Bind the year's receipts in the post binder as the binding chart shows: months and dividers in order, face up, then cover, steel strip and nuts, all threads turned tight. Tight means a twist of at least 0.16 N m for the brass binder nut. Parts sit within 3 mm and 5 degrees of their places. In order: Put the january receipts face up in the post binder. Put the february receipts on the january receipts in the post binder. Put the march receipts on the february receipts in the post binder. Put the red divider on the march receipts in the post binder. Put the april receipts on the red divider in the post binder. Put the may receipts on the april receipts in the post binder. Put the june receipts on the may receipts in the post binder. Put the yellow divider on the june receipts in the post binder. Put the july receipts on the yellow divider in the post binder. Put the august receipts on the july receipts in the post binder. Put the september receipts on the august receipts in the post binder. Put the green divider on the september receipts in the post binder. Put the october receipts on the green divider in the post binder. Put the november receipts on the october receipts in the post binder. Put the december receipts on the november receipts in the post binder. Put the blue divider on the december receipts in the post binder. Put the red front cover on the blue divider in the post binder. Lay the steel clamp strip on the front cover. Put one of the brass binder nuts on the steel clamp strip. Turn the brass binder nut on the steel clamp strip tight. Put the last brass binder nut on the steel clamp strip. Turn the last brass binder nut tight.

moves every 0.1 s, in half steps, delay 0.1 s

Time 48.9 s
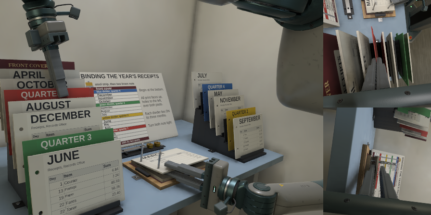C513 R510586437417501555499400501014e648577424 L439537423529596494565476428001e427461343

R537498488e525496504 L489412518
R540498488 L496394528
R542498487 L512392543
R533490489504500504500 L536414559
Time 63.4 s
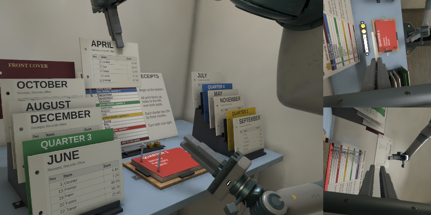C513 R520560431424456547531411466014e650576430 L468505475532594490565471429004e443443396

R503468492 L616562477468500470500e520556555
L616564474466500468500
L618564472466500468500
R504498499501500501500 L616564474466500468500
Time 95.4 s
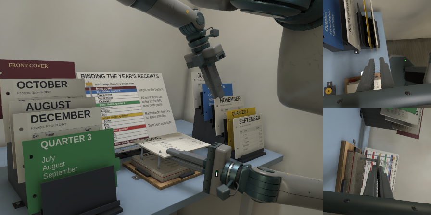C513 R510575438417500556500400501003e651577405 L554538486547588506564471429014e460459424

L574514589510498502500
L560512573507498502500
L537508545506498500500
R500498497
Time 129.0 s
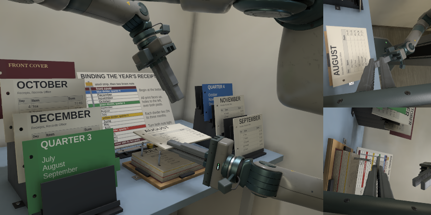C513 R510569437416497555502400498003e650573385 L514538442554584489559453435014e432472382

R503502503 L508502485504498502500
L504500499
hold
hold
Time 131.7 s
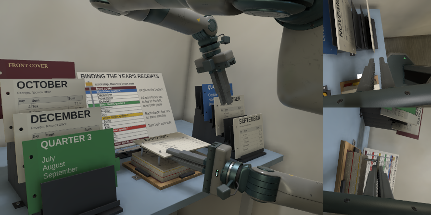C513 R510575438417500556500400500003e649572382 L564544488542591503565473429014e470470434

L566518564505500503500
L542512541505500503500
hold
hold
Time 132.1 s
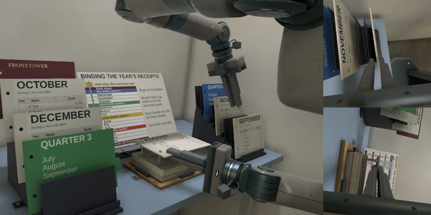C513 R511575438417500556500400500003e650572382 L573547496540591505565475428014e480472440

hold
hold
hold
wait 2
R499500499
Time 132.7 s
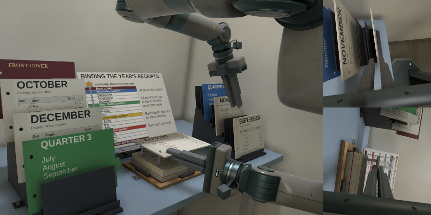C513 R510575438417500556500400500003e650572382 L573547497540591506565476428014e481472440

hold
hold
hold
R501514499 L503512495
R501530499 L506528492
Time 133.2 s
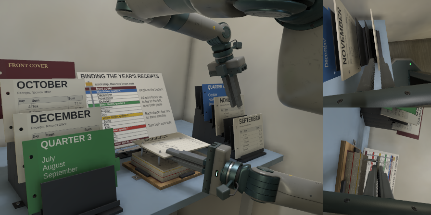C513 R510575438417500556500400500003e649573382 L573547497540591506565476428014e480472440

R501528499 L509544486
L512552486
R500504497 L512552486
L509550486
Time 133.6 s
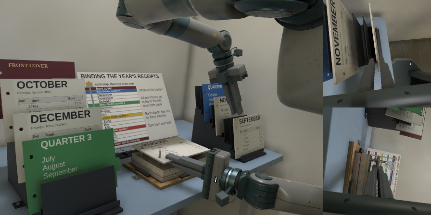C513 R510579438417500556500400500003e650574386 L575554495540591506565476428014e481475441

L506542489
L506532492
L505520493
hold
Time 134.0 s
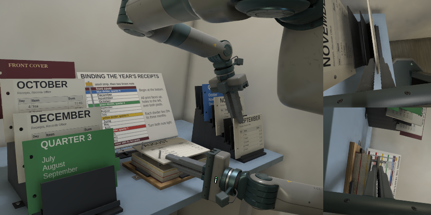C513 R510579438417500556500400500003e650574386 L576562494540591506565476428014e482480441

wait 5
L499498499
hold
hold
hold
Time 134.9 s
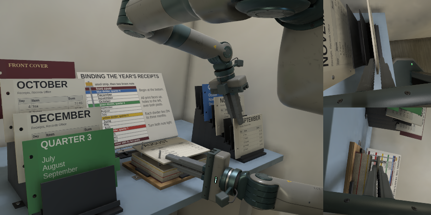C513 R510579438417500556500400500003e650574386 L576562493540591506565476428014e482481441

R501498499500500500510 L500498500500500500486
hold
hold
hold
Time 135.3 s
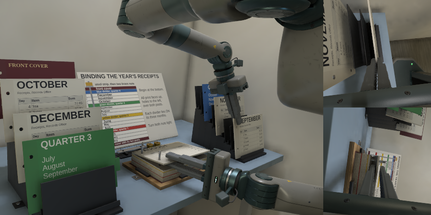C513 R510579438417500556500400501014e650574386 L576562493540591506565476428004e482481441

L500496497
R512498495 L497480500
R522498491 L494456505
R533498486 L488422514e489454497
R539498487 L483392518e487434498
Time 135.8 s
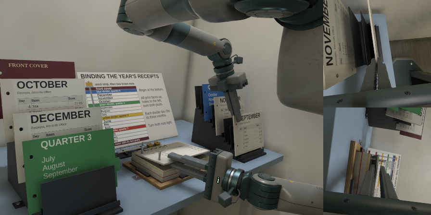C513 R513579437417500555500400501014e653573386 L575556494540591506565476428004e481478441

R540498485 L475374517e486424494
R539496487503500500500 L467372508
R528484489508500506500 L446396481
R513470491515500514500 L422424452
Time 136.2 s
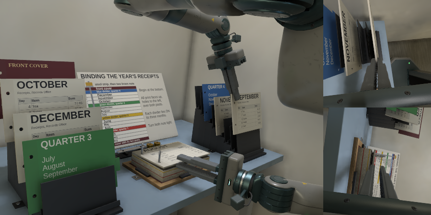C513 R519579435417500556500400500013e658572386 L570538497540591506565476428004e479468440

R503452489524500521500 L405450427
R499436487531500529500 L397464415
R501428483535498533500 L396472411499500499500
R504426483536498535500 L396474408
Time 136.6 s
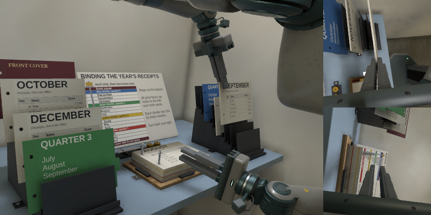C513 R520571433418482554512402486013e660574397 L554529485540591507566476428004e465461429

R504424483539498535500 L396476408e411486397
R504426483538500533500 L396476408
R504436483532500530500 L396480411493500495500
R505448485526500525500 L397488415488500489500
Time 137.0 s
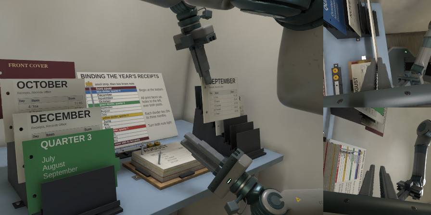C513 R520559431424455547531411466013e655576412 L536525470541591507566476428004e448459411

R503466489518498517500 L408500430478500482500
L418512445472500474500
L427520461468500470500
L432522467465500467500
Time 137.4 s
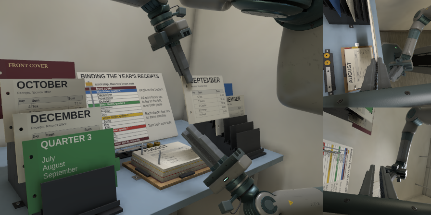C513 R521553429428444542539418458013e651577418 L520526458551586495562460432004e438464394

L434522468463500468500
L437520468463500468500
L435520470465500470500e499550493
R501498501 L436518471466500468500e500544494
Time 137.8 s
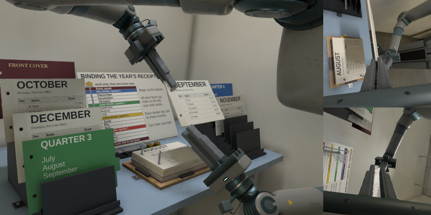C513 R521553429428444542539418457013e651577418 L509529453566572478552435444004e435475389

R493490507 L445516474470500473500
R481482515 L454512479476500476500
R472472517 L472506487485500486500
R468472518
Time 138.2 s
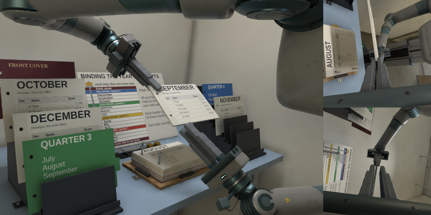C513 R518552431428444542539418458013e650578419 L499532449577556467540419456004e435482388

R474474516
R479480513
R490488509
hold
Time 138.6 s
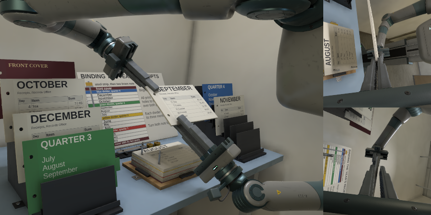C513 R514548433428444542539418457013e646578420 L498533449577554466539418458004e435483388

R500496500
hold
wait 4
R504498499 L506498500
hold
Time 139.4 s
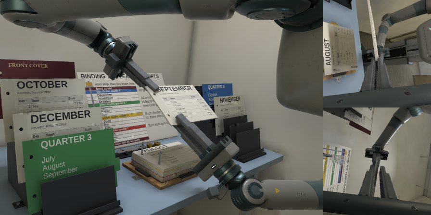C513 R513547434428444542539418458013e645578420 L498533449577554466539418458004e435483388

hold
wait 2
R503500500500500500486
hold
hold
